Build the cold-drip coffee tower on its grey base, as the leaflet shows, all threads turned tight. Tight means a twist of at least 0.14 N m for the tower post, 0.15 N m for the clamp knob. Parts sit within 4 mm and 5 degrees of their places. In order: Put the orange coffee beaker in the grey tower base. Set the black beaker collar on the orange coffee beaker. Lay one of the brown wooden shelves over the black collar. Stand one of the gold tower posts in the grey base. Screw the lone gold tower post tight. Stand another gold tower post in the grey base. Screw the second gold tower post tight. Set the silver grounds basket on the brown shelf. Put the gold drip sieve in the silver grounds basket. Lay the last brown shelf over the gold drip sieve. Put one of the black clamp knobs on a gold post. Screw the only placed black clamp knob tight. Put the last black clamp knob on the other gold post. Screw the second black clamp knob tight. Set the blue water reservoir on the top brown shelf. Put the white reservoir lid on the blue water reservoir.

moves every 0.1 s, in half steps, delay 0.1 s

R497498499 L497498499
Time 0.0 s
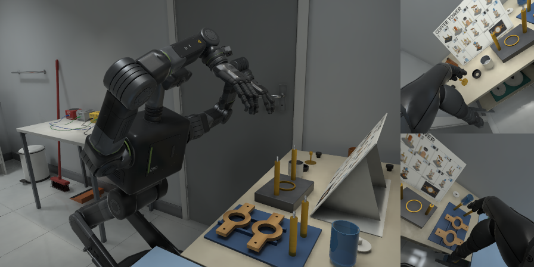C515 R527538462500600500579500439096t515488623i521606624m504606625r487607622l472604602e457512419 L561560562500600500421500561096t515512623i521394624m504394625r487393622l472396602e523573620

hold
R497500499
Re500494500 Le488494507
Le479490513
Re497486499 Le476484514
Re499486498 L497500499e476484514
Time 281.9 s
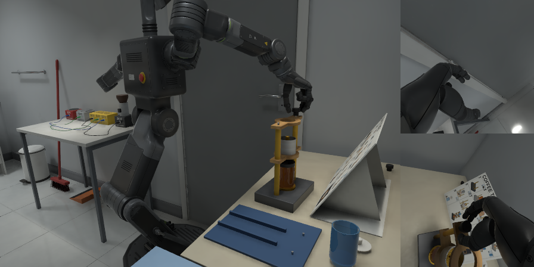C515 R581547496499600500596501528034t515522624i524571625m507572625r490540565l479539559e493473456 L440538709500600500431500428071t515496624i524411626m506410626r490460566l478461559e359529671

R502498501500424500500r500500501
R502500501500416500500
R503498503500408500500
R503498503500398500500
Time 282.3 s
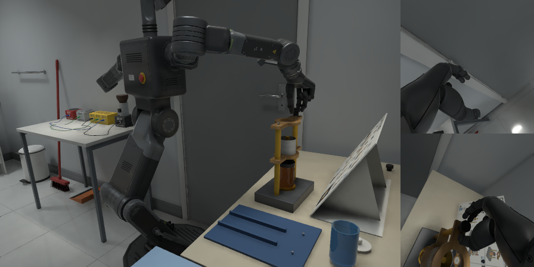C515 R582547495500600500571500570034t515522624i524571625m507572625r490540566l479539560e494486453 L440538708501600500431501428071t515496624i524411626m506410626r490460566l478461559e359530671

R501498503500398500500
R501498503500428500500
hold
hold
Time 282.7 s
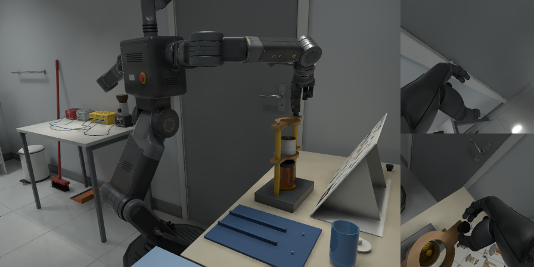C515 R582547495500600500524499597034t515522624i524571625m507572625r490540566l479539560e505494454 L441538708500600500431500428071t515496624i524411626m506410626r490460566l478461559e359529671

hold
hold
hold
Rt500503500i500496500m500496500
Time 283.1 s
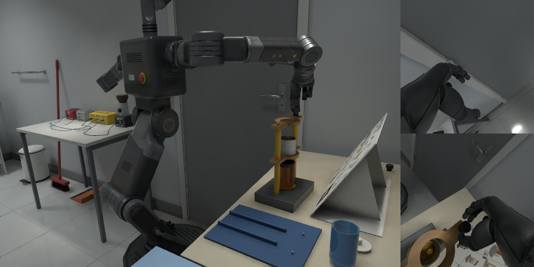C515 R582547495500600500523500597034t515522624i524571625m507572625r490540566l479539560e505494454 L440538708500600500431500428071t515496624i524411626m506410626r490460566l478461559e359530671

Rt500504500i500495500m500495500
Rt500504500i500495500m500495500
Rt500504500i500494500m500495500
R501498503500502500500t500504500i500495500m500495500
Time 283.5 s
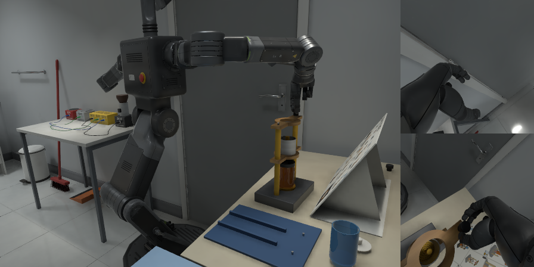C515 R582547495500600500523500597025t515526624i524566626m507567625r490540566l479539560e506494455 L441538708500600500431500428071t515496624i524411626m506410626r490460566l478461559e359529671

R501498503500506500500t500498500i500494500m500495500
R501498503500524500500t500503499i500498499m500498499
R502500501500546500500t501511497i499496498m499497498r500501498l500500498e462494493
R500500500500576500500t502517496i499495498m499495497r500500497l501500497
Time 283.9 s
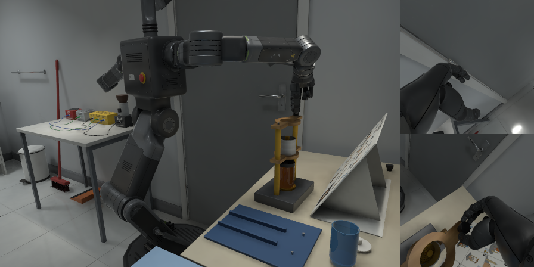C515 R582547496500600500532500595022t514526624i524563626m507564625r490540566l479539560e504494454 L441538708500600500431500428071t515496624i524411626m506410626r490460566l478461559e359529671

R500498500500594500500t502516496i499493498m500494497r500500497
R501498503500596500500i498492498m500494498r500500497l501501497
R501498503500586500500m500493497r500500497e465426507
R501498503498578499500t503514496i498491497r500500497l500500498
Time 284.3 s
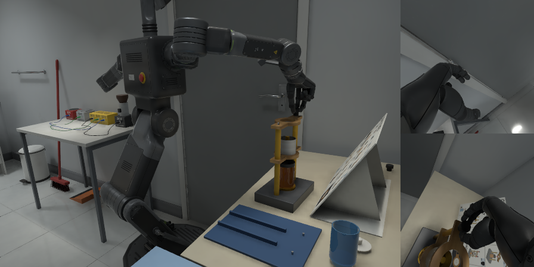C515 R582547495500600500579500562020t514529624i524563626m506564625r490540562l479540556e494486453 L440538708500600500431500428071t515496624i524411626m506410626r490460566l478461559e359529671

R501498503500572500500t503513497i499492498m500493498r500500497l500500498e495438513
R500498504500570500500t503514496i499491497l500500498e500470506
R501498503500568500500r500501497l500501498
R501500503500576500500l500501498
